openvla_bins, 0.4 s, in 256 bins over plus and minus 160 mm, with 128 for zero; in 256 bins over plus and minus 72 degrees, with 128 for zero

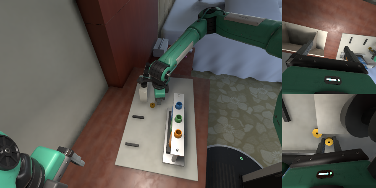R 94 34 754, 7 63 77, 0 -78 63, 27. L -164 210 300, 8 63 77, 26 -76 59, 110. Camera 1414, -7 -63 -78

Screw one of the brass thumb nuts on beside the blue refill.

127 124 124 128 128 128 1 128 128 128 128 128 128 255
